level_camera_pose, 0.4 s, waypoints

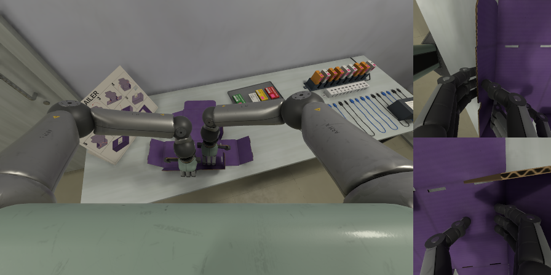R 15 781 337, 0 100 -1, -5 -1 -100, 42, tips 0 -30 144, 23 30 146, 0 30 146, -23 30 146. L -78 737 252, 0 100 0, 5 0 100, 1, tips 0 8 142, 23 -12 147, 0 -11 146, -23 -9 147. Base. Head 0 60. Camera 802, 0 87 50, 100 0 0
R504695334500600499495499400042t500500500i500500500m500500500r500500500 L481684313500600500505500600001t500500500i500500500m500500500r500500500 B500500500 E500500

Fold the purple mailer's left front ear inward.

R504698334500600498495498400045t500497501i500499501 L479673310500600500505500600005t500502500i500499499m500499500r500496499 E501499
